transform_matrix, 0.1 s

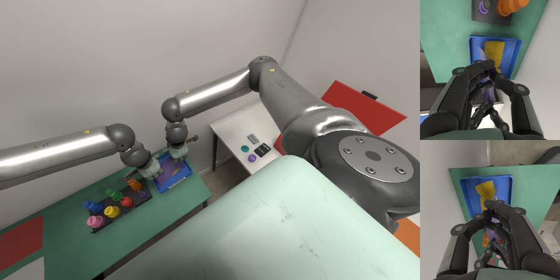R 488 -103 186, 22 8 -97, -98 -3 -22, 0, tips 0 -7 145, 23 -1 145, 0 8 149, -23 -4 145. L 480 10 183, 22 -6 -97, 98 6 21, 0, tips 0 7 145, 23 -1 145, 0 -9 148, -23 0 145. Base. Camera 116 -41 808, 48 -32 -82, -55 -83 0
right matrix: 0.047 -0.975 0.217 0.488 -0.996 -0.030 0.078 -0.103 -0.070 -0.220 -0.973 0.186; gripper: 0.000; thumb: 0.000 -0.007 0.145; index: 0.023 -0.001 0.145; middle: 0.000 0.008 0.149; ring: -0.023 -0.004 0.145
left matrix: -0.049 0.975 0.217 0.480 0.997 0.062 -0.056 0.010 -0.068 0.213 -0.975 0.183; gripper: 0.000; thumb: 0.000 0.007 0.145; index: 0.023 -0.001 0.145; middle: 0.000 -0.009 0.148; ring: -0.023 0.000 0.145
base: 0.000 0.000 0.000

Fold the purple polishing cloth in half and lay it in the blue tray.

right matrix: 0.047 -0.972 0.228 0.495 -0.996 -0.029 0.082 -0.102 -0.073 -0.231 -0.970 0.179; thumb: 0.000 0.002 0.141; index: 0.023 -0.002 0.144; middle: 0.000 -0.002 0.144
left matrix: -0.048 0.974 0.223 0.487 0.996 0.063 -0.060 0.009 -0.072 0.219 -0.973 0.177; thumb: 0.000 -0.001 0.141; index: 0.023 0.000 0.144; middle: 0.000 0.000 0.145
